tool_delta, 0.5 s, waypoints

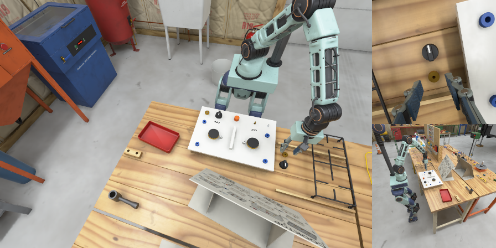R 434 792 375, -1 100 0, -96 -1 26, 47. Base. Camera 1717, -5 82 56, 100 6 0

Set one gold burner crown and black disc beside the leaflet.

R506561439501499460525 B500500500
